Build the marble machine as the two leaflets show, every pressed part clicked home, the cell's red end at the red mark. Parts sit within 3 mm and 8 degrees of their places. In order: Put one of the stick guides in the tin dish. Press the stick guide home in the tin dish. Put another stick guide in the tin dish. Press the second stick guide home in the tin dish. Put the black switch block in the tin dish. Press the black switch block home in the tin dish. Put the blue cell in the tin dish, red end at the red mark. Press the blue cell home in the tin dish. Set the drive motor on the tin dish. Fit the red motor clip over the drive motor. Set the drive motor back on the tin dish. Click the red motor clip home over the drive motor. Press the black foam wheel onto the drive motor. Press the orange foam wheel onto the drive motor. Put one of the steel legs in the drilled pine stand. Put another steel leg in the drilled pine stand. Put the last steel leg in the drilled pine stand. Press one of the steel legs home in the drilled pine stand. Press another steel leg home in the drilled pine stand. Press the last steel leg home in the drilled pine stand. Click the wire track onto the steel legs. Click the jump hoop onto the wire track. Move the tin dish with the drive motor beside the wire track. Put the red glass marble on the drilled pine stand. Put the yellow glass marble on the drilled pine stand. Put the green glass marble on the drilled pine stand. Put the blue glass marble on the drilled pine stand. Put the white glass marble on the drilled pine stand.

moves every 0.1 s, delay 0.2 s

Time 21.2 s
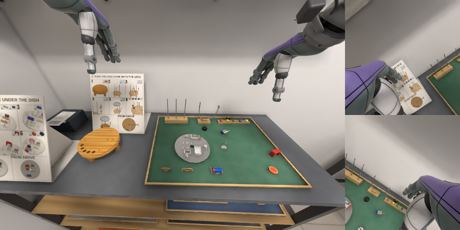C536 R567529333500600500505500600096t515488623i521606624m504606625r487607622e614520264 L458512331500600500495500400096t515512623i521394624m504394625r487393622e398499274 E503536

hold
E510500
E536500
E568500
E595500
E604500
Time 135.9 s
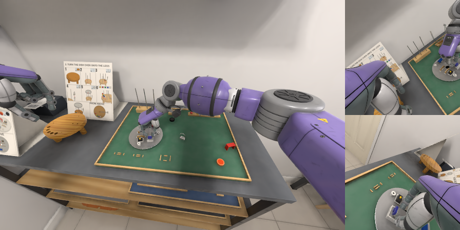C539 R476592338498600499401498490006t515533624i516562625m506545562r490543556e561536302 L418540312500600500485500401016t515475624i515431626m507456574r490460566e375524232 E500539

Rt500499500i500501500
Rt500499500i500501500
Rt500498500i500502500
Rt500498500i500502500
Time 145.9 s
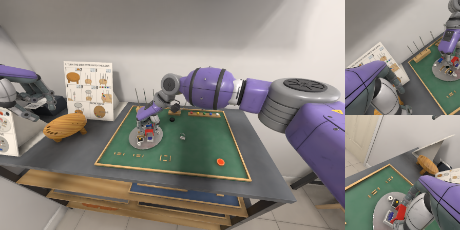C539 R476585337500600501400500492017t515526624i516569625m507545563r489543556e562530302 L418540312500600500485500401016t515475624i515431626m507456574r490460566e375524232 E500539

hold
hold
R496504500501500492500t503525492i503475492
R493507500502500486500t504530489i504471489e472485504
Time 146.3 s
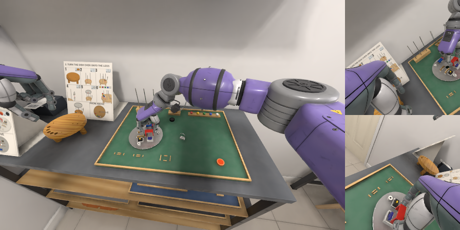C539 R476585337500600501400500492017t515526624i516569625m507545563r489543556e562530302 L418540312500600500485500401016t515475624i515431626m507456574r490460566e375524232 E500539

R494507499501500489500t504531489
R499506500t504532488i504470488
R502505500
hold
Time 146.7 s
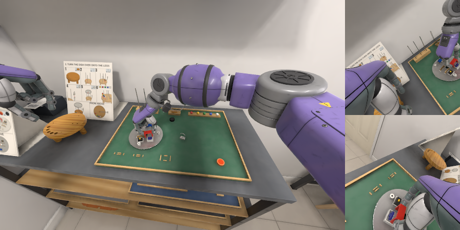C539 R475588337514599502401514492016t515526624i519569625m507545563r489543556e554526303 L418540311500600500485500401016t515475624i515431626m507456574r490460566e375524232 E500539

R501501500t507530489i495469487
R502501500500500501500t510529489i494469487
R504502500499500508500t512530489
R506503501499500513500
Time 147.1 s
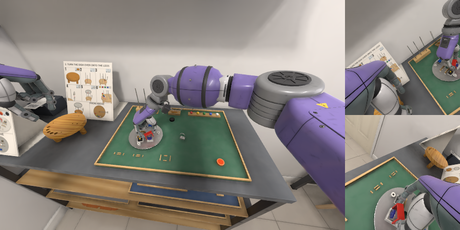C539 R475588337513599502401513492015t512528623i523568625m507545563r489543556e555527303 L418540312500600500485500401016t515475624i515431626m507456574r490460566e375524232 E500539

R505504501499500510500i504470488
R502506500
R500510500t502530488i505470489
R500514500
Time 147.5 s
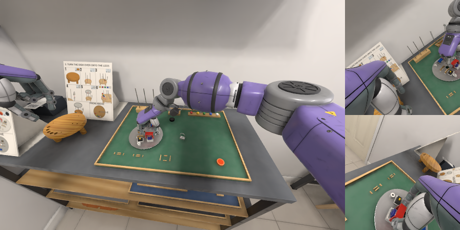C539 R476589337500600501400500492015t520527624i514569625m507545563r489543556e561532302 L418540311500600500485500401016t515475624i515431626m507456574r490460566e375524232 E500539

R501518499
R501520499t499529489i506468488
R501517500
R502513500
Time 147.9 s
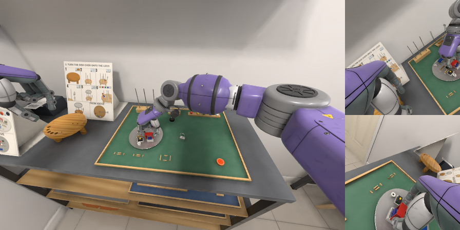C539 R476591337500600501400500492014t521529623i514572625m507545563r489543556e561533302 L418540312500600500485500401016t515475624i515431626m507456574r490460566e375524232 E500539

R502508500e502500499
R502504500e501498500
R502504500e501500500
R502504500
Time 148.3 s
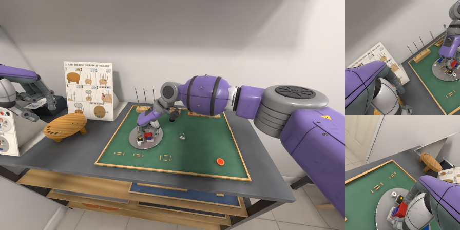C539 R476591337500600501400500492015t520529623i514572625m507545563r489543556e561532302 L418540312500600500485500401016t515475624i515431626m507456574r490460566e375524232 E500539

hold
hold
R500500500
hold
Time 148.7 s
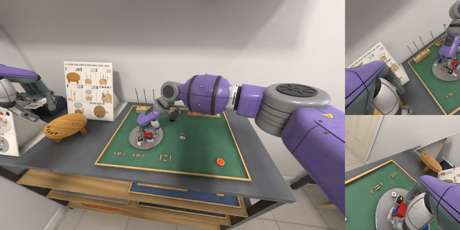C539 R476591337500600501400500492015t520529623i514572625m507545563r489543556e561532302 L418540312500600500485500401016t515475624i515431626m507456574r490460566e375524232 E500539

hold
hold
R500500500
hold
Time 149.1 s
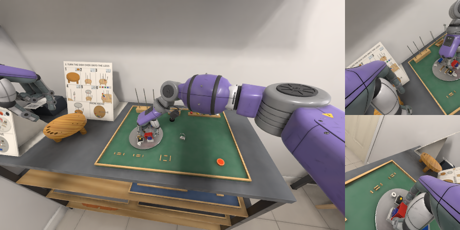C539 R476591337500600501400500492015t520528623i514571625m507545563r489543556e561532302 L418540312500600500485500401016t515475624i515431626m507456574r490460566e375524232 E500539

hold
hold
Rt500521493i504476493
Rt500506499i501493499
Rt500499500i500501500
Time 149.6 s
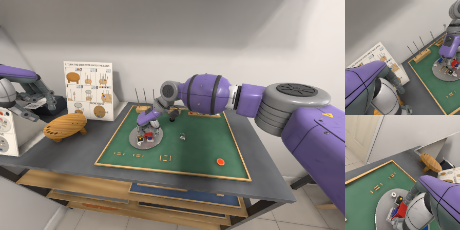C539 R476591337500600501400500492016t520528624i514571625m507545563r489543556e561532302 L418540312500600500485500401016t515475624i515431626m507456574r490460566e375524232 E500539

Rt500499500i500501500
Rt500499500i500502500
Rt500498500i500502500
Rt499492500i501505500m500499502r500499502
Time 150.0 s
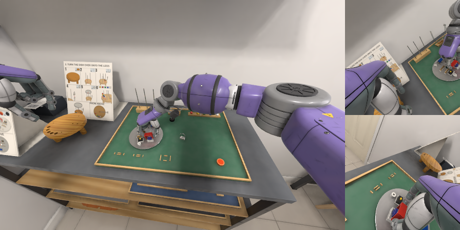C539 R476591337500600501400500492019t520526624i514574626m507545563r489543556e561532302 L418540312500600500485500401016t515475624i515431626m507456574r490460566e375524232 E500539

Rt497492500m500498506r500499505
Rt497494501i501501500m500498507r501498507
Rt496498501i500498500m500499507r501498506
Rm500500506r500499505
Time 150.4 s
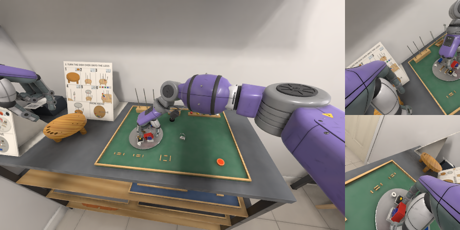C539 R476591337500600501400500492028t517518624i515578626m507543569r490541561e561532302 L418540312500600500485500401016t515475624i515431626m507456574r490460566e375524232 E500539

R501499500r500500503
R501497500r500500502
R501493500
R500491500
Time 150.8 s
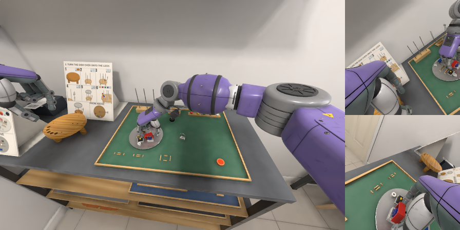C539 R476590337500600501400500492027t515518625i515576626m507543574r490540565e561532302 L418540312500600500485500401016t515475624i515431626m507456574r490460566e375524232 E500539

R500493500
hold
hold
hold
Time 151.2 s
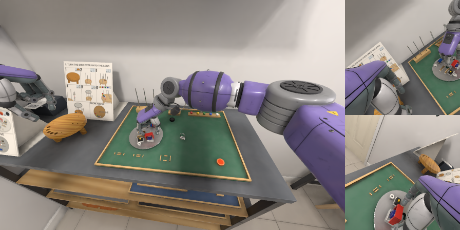C539 R476588337500600501400500492027t515518625i515576626m507543574r490540566e561531302 L418540312500600500485500401016t515475624i515431626m507456574r490460566e375524232 E500539

R499500500501500498500
R498500500501500494500
R496499499501501490500
R495499499502502487500
R495499499502502489500
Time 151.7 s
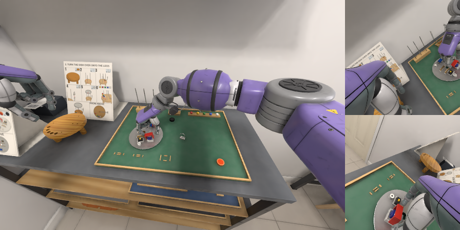C539 R476588337509600502401509492027t515518625i515576626m507543574r490540566e557528303 L418540312500600500485500401016t515475624i515431626m507456574r490460566e375524232 E500539

R497499499502501492500
hold
hold
R500502500
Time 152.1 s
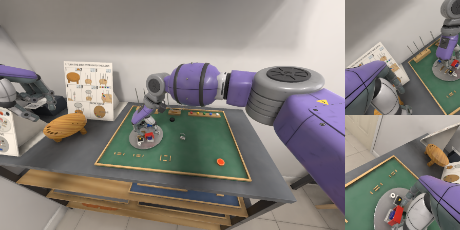C539 R475587336521598504402521494027t515518625i515576626m507543574r490540566e552524303 L418540312500600500485500401016t515475624i515431626m507456574r490460566e375524232 E500539

R499503500
R499506500
R500508500
R500507500
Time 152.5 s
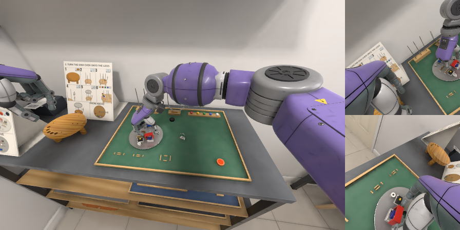C539 R475588336521598504402521495027t515518625i515576626m507543574r490540566e551525303 L418540312500600500485500401016t515475624i515431626m507456574r490460566e375524232 E500539

R500504500
hold
hold
Rt500504500i500496500
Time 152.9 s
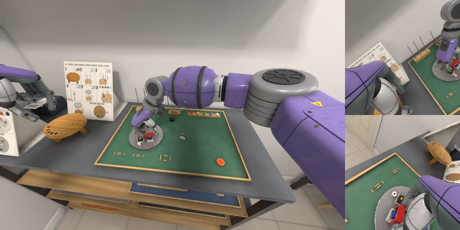C539 R474590336520598504402521495026t515518625i515575626m507543574r490540566e551526303 L418540312500600500485500401016t515475624i515431626m507456574r490460566e375524232 E500539

Rt500506500i500494500
R501502500t500506500
Rt500503500i500494500
Rt500500499i500494500
Rt500502499i500498499
Rt500512498i501491498r500500499
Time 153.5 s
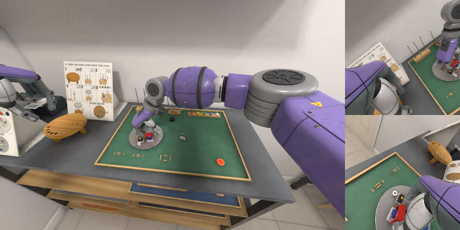C539 R475590336521598504402521495019t515522625i515569626m507543574r490540566e551526303 L418540312500600500485500401016t515475624i515431626m507456574r490460566e375524232 E500539

Rt502521495i503484495m500500497r500500497
Rt502526493i503478493
R500497500m500500497r500500497e499495500
R499494500i504477492m500500497r500500497
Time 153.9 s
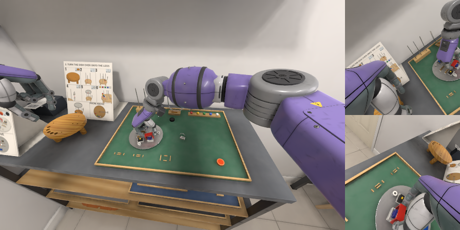C539 R475591336521598504402521495016t515525624i515568625m507544571r490540563e551526303 L418540312500600500485500401016t515475624i515431626m507456574r490460566e375524232 E500539

R500493500m500500497
R500494500m500500497r500500497
R500496500m500500497r500501497
R500498500
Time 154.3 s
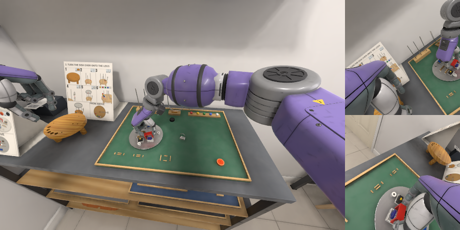C539 R475589336521598504402521495016t515525624i517568625m507544568r490540560e551524303 L418540312500600500485500401016t515475624i515431626m507456574r490460566e375524232 E500539

Rt503524493m500500497r500501498
hold
R500500500499501501500
R501498501499502505500m500501498r500501499
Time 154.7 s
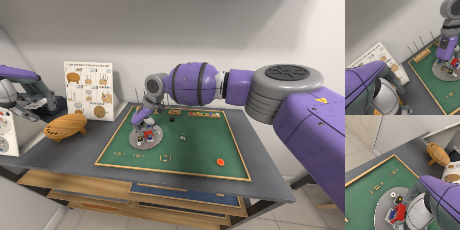C539 R475588336521598504402521494016t515525624i517568625m507544565r490541557e551524303 L418540312500600500485500401016t515475624i515431626m507456574r490460566e375524232 E500539

R503495502498503509500
R505494502498504511500
R504495502498504511500
R502497501499503507500
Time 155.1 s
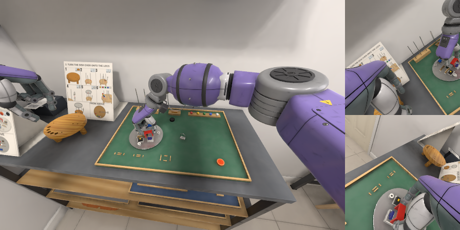C539 R475586337509600501400509498017t515525624i517568625m507545563r490542556e558526303 L418540312500600500485500401016t515475624i515431626m507456574r490460566e375524232 E500539

R500499500500501503500
Rt504524493r500501499
hold
R500501500500500499500t504528491i502474491r500501500
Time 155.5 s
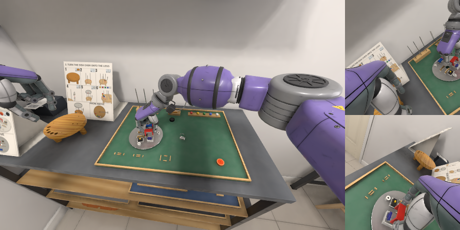C539 R475585337503600500400503501017t515525624i517568625m507545563r490543556e561528302 L418540312500600500485500401016t515475624i515431626m507456574r490460566e375524232 E500539

R497506500501499493500t504532488i503470488
R495511501503498489500t504533488i504469488
R496511501503499491500i505469487e482492502
R499508501i501468486
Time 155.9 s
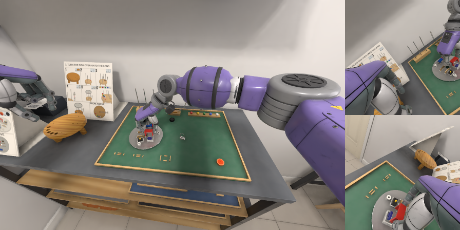C539 R475587337509600502400509500016t517525624i518568626m507545563r490543556e556526303 L418540312500600500485500401016t515475624i515431626m507456574r490460566e375524232 E500539

R501504500
R501502500
R501501500
R501500500500499502500
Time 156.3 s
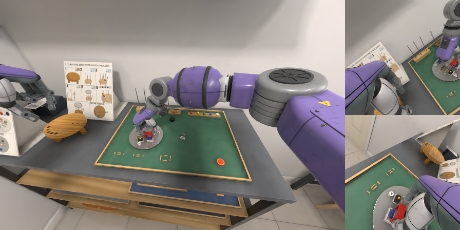C539 R475590337515599504401515500016t517525624i517568625m507545563r490543556e554525303 L418540311500600500485500401016t515475624i515431626m507456574r490460566e375524232 E500539

R503501500499499508500
R505502500498500513500
R504504501499501510500
R502507501
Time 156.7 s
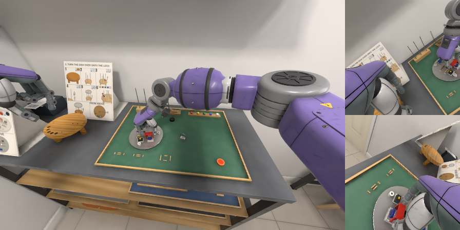C539 R475590337504600502400504499016t517525624i517568625m507545563r490543556e560529302 L418540312500600500485500401016t515475624i515431626m507456574r490460566e375524232 E500539

R501511500
R501515500
R501519500
R501520500
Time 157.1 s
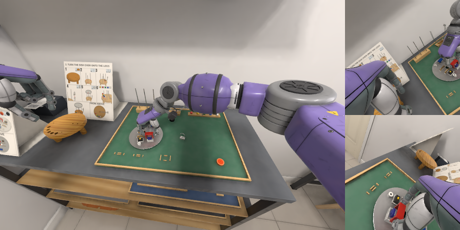C539 R475591338501600503400501500016t517526624i517568625m507545563r490543556e562531302 L418540312500600501485500401016t515475624i515431626m507456574r490460566e375524232 E500539

Rt501532488i503467487
R502515499499499500500
R502509500
R501505500
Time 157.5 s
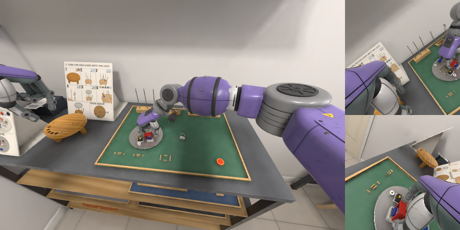C539 R475592338501600503400501500016t517526624i517569626m507545563r490543556e561532303 L418540312500600501485501401016t515475624i515431626m507456574r490460566e375524233 E500539

R501504500
hold
R501505500
hold
